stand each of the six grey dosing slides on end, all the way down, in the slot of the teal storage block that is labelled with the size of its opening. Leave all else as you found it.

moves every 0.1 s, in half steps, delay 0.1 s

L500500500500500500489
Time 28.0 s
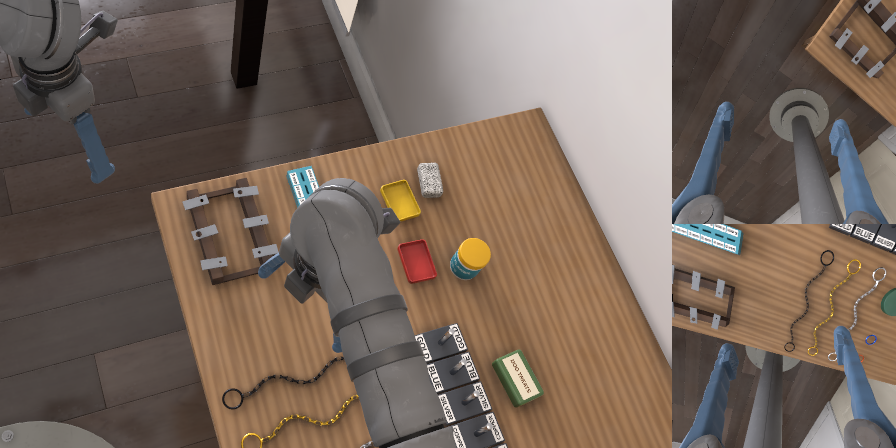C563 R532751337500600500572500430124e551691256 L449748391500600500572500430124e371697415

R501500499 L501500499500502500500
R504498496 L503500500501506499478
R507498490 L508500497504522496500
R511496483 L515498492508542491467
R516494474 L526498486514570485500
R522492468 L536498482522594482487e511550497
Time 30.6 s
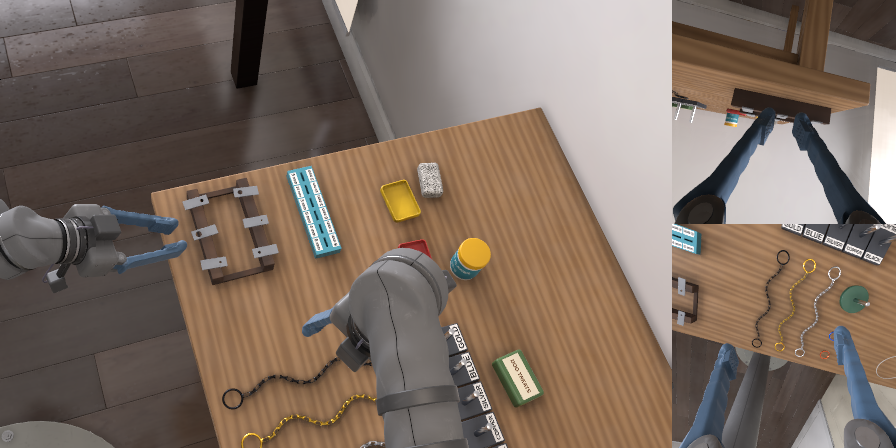C563 R546746316500600500572500430124e552689233 L486793377579553532462501593024e363746398

hold
hold
hold
L509506503
L520514505
L527518509
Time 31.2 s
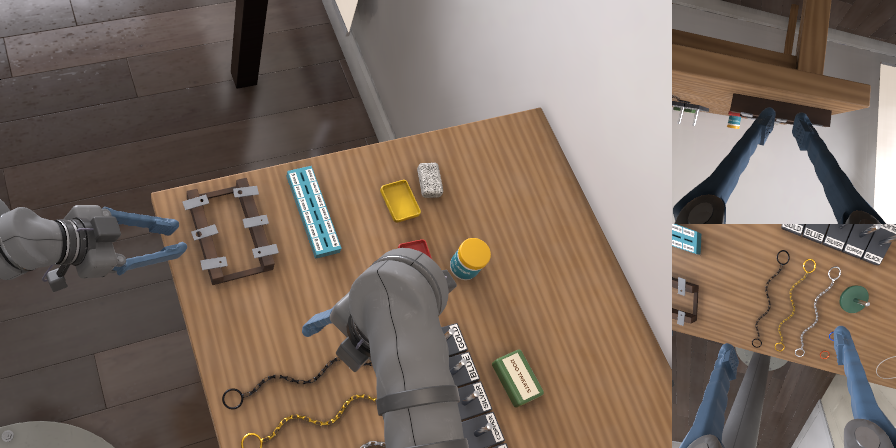C563 R546746316500600500572500430124e552689233 L487794378579553531463500593024e364747398

L527518509
L520514508
L514510505
hold
hold
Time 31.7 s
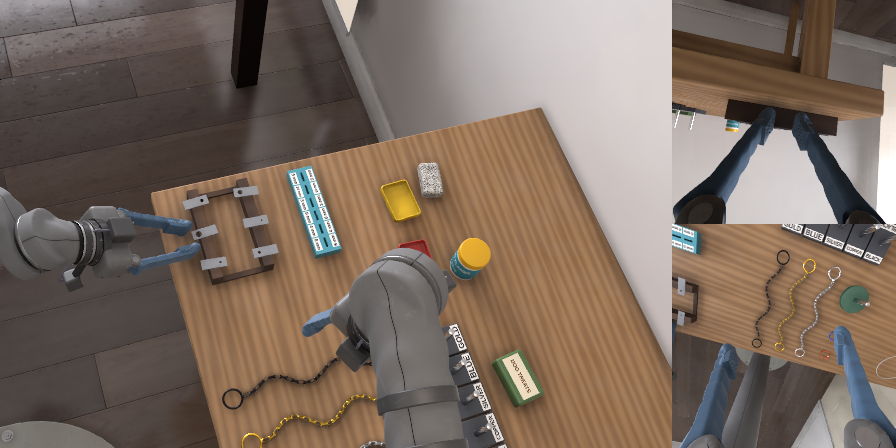C563 R546746316500600500572500430124e552689233 L492798379579553531463500593024e368748397

hold
L500500500501500501485
hold
hold
hold
hold
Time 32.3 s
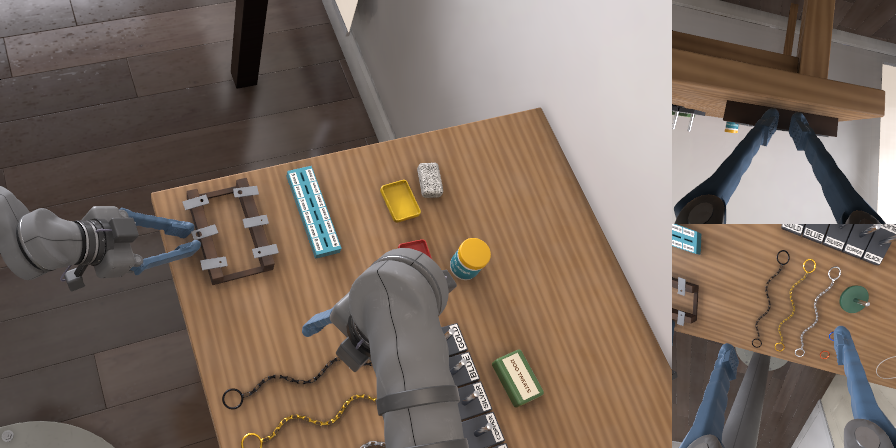C563 R546746316500600500572500430124e552689233 L492798379578553532463500593014e368748397

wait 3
L500494500499498499500
L501486501496496499500
L507474501483490495500
L514462505466478493500
L527452509440460488500
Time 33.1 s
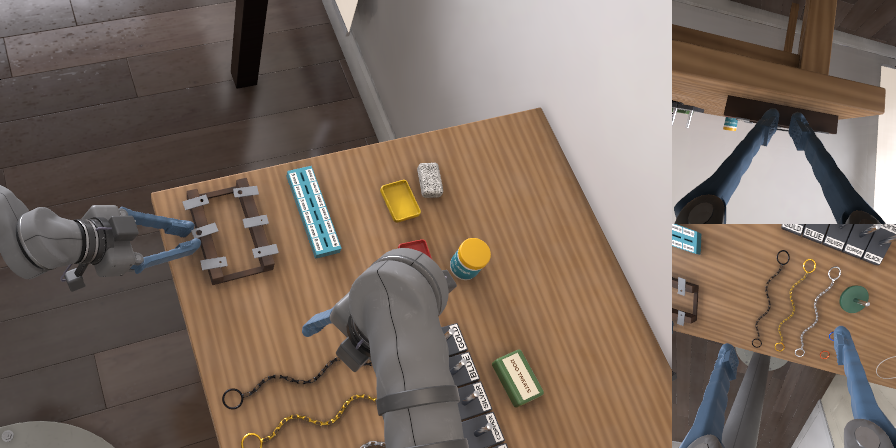C563 R546746316500600500572500430124e552690233 L492795379578554532459506591014e368748397

L540448513420444483500
L556446519406432480500e555526483
L567448528399422479500e573528475
L579454536399416479500
L585464538399414479500
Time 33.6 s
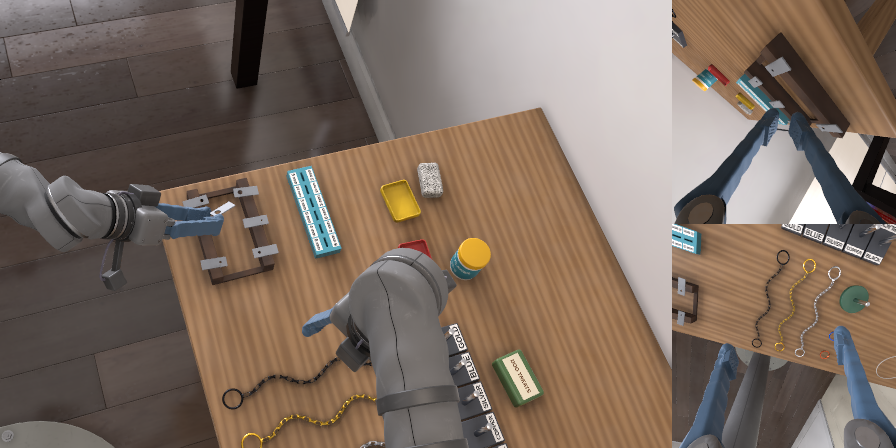C563 R546746316500600500572500430124e552689233 L503784384572563529431559543014e380753393

L586478543400410481500
L586486545403406480500
L586490548406404483500
L587492551410400484500
L584494551413398487500
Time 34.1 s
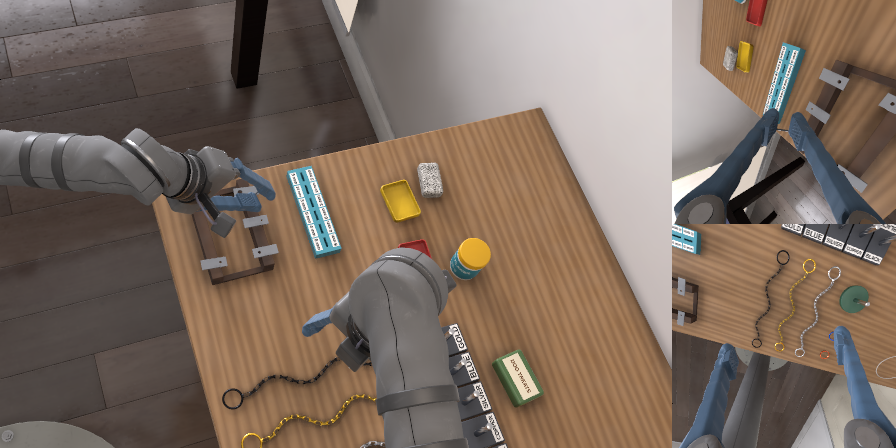C563 R546746316500600500572500430124e552689233 L522779393563574524445564446014e405758382

L581496551416396487500
L568500547423398488500
L557506542430402489500
L541514533446420493500
L528522523463440496500
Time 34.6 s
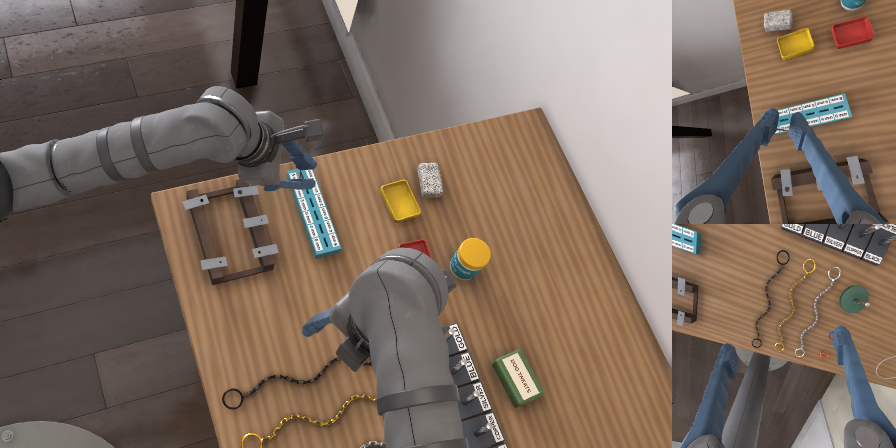C563 R546746316500600500572500430124e552689233 L537779403553583519511515402014e428751371

L516526515480464498500
L506530508
L502524504
L500518503
hold
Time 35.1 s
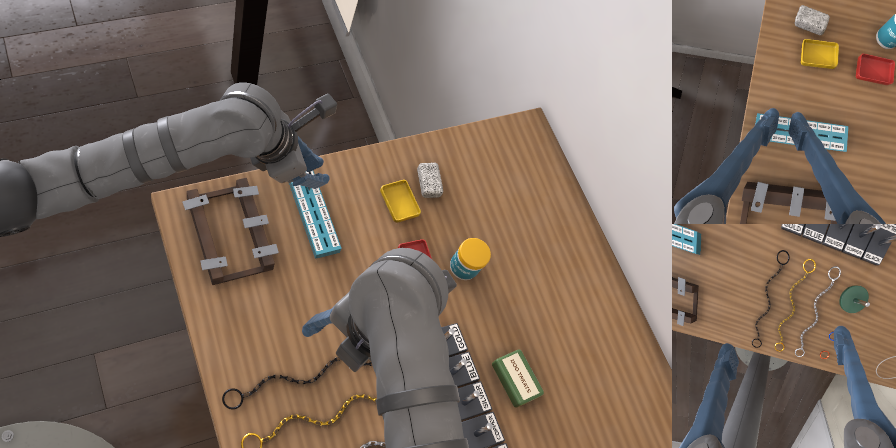C563 R546746316500600500572500430124e552689233 L540785406550585519532503405014e430750369

hold
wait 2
L500502500
L500506500
L500510500
L499510501
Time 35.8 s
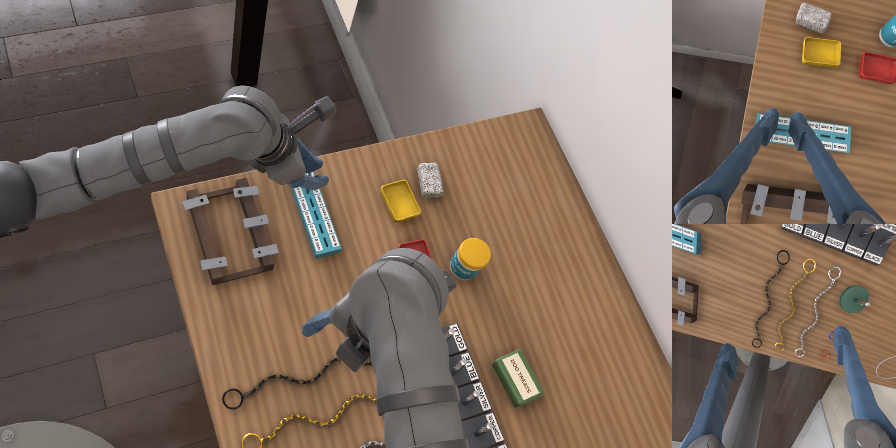C563 R546746316500600500572500430124e552690233 L540786406550585519532503405014e430751369

L499508501
L500508500
L500508500
L500508500
L500508500
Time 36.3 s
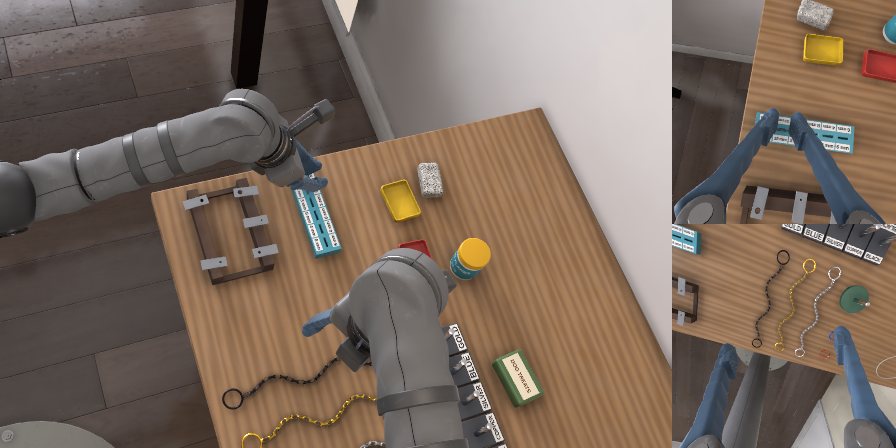C563 R546746316500600500572500430124e552689233 L540788406550585519532503405014e430751369

L500510500
L500510500
L500512500
L500510500
hold
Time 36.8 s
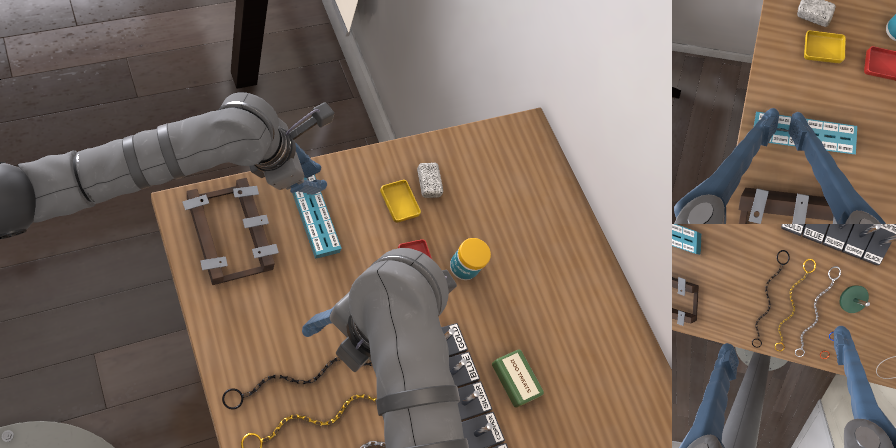C563 R546746316500600500572500430124e552689233 L540790406550585519532503405014e430752368

hold
hold
L500500500500500500510
L500500500500500500505
hold
hold
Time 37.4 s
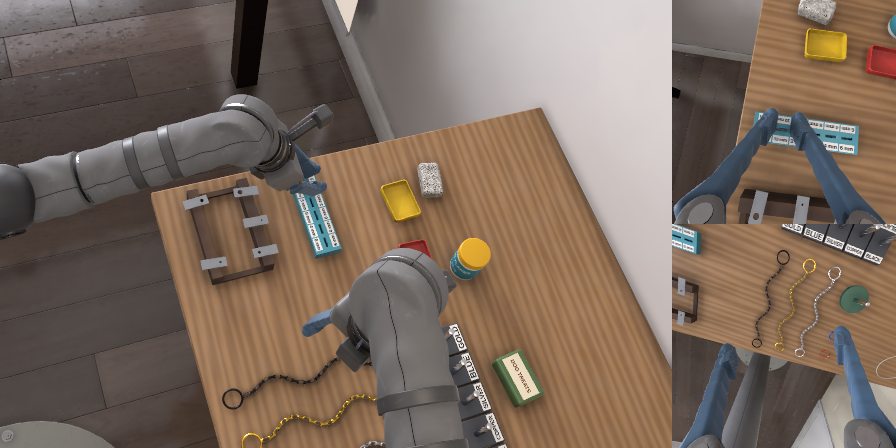C563 R546746316500600500572500430124e552689233 L540791406550585519532503405025e429752368

hold
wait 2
L500492500
L500484500
L499472499506508500500
L497464497513520501500
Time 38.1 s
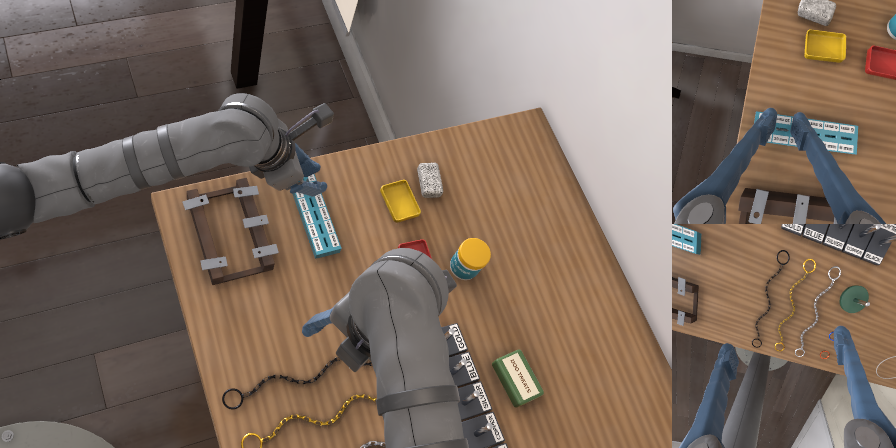C563 R546746316500600500572500430124e552689233 L540789406550584519532503405020e430751369

L489458495527542503500
L481458491543564504504
L467470485560586507500
L457484482571602509500
L446498479581608510500
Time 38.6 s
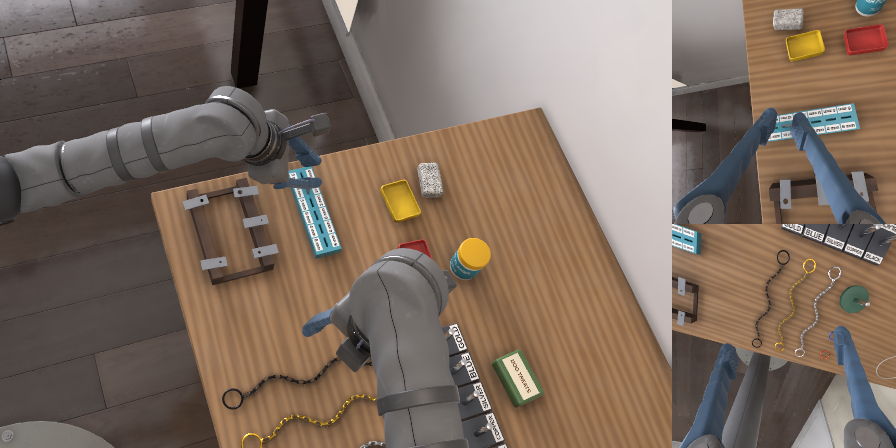C563 R546746316500600500572500430124e552690233 L536781404556580521491532406023e419754376

L440504479584608510500
L434508479588606511500
L430508481591604511500
L430512484594602511500
L430516487597598511500
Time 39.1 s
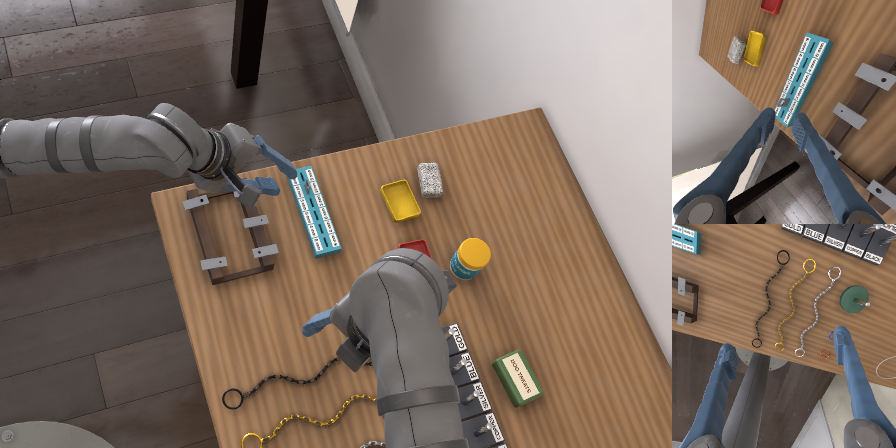C563 R546746316500600500572500430124e552690233 L523782400567571522433571476024e395754389

L430524489599594511500
L430532492602592511500
L436538495604590512500
L443542499604584512500
L456540500595572510500
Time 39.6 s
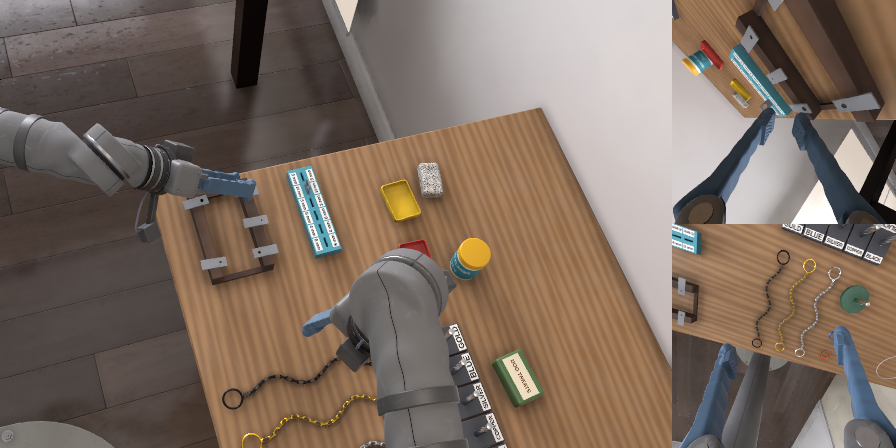C563 R546746316500600500572500430124e552690233 L508788398577560522445544571024e374746399

L465536500578558507500
L477526501554540504500
L486518500533524503500
hold
hold
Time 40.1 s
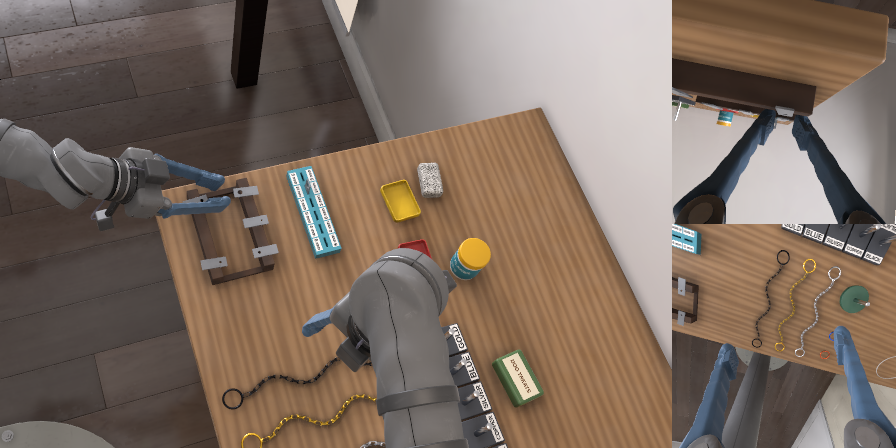C563 R546746316500600500572500430124e552690233 L502794398582553521474501597024e368743401

hold
L509506503
L517512505
L524516506
L524514506
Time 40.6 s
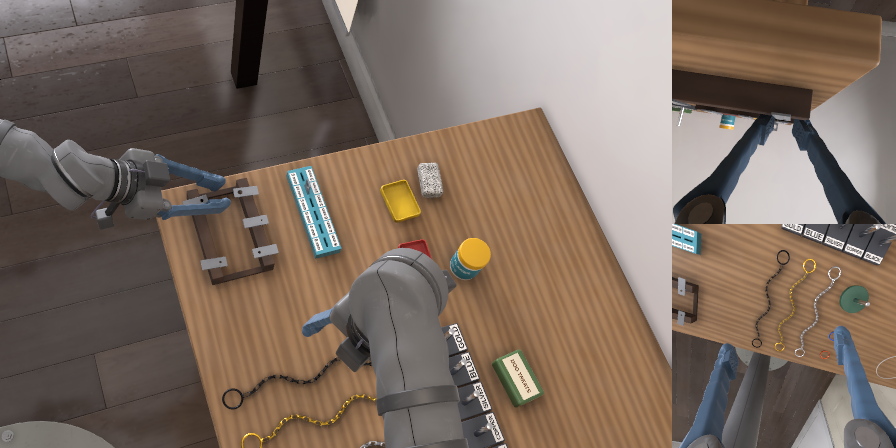C563 R546746316500600500572500430124e552689233 L504796399582553521475500597024e370744400

L520512505
L513508504
L507504501
hold
hold
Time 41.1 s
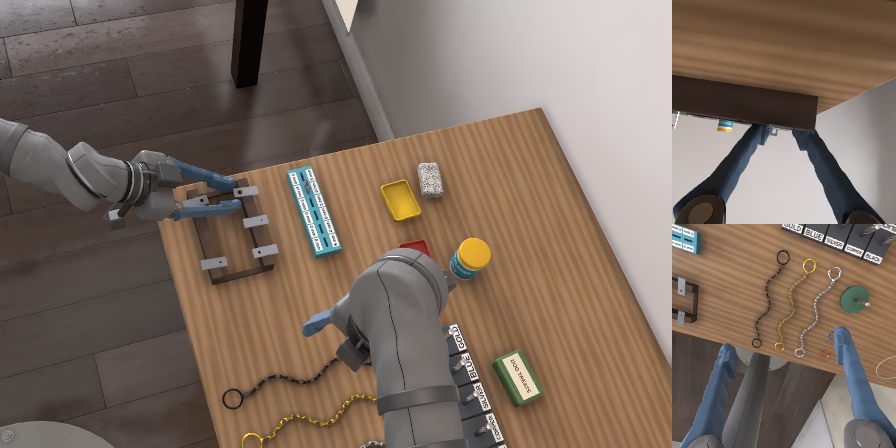C563 R546746316500600500572500430124e552689233 L507798400582553521475500597024e373745400

L500500500500500500486
hold
hold
hold
hold
hold
L500500500500500500495
L500500500500500500504
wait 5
L500494500
L500488500497498500500
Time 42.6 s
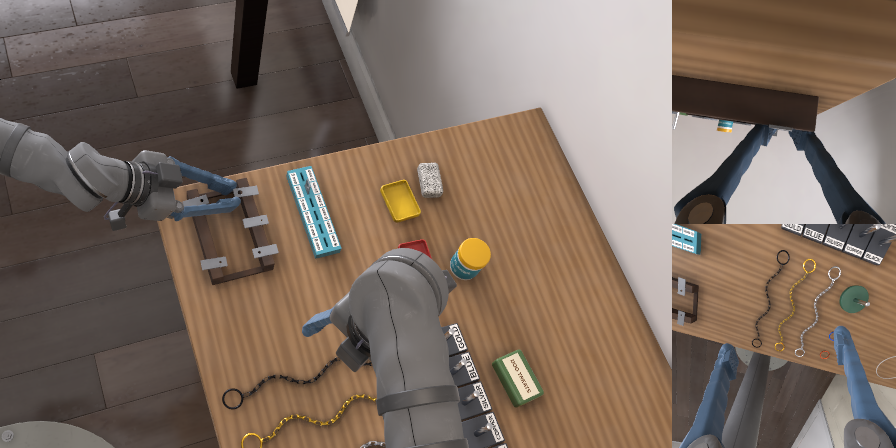C563 R546746316500600500572500430124e552689233 L507798400582553521475500597014e373745400

L504474498483488498500
L510462495465476497500
L521452489438458493500
L532448486416440493500
L543446483401426492500
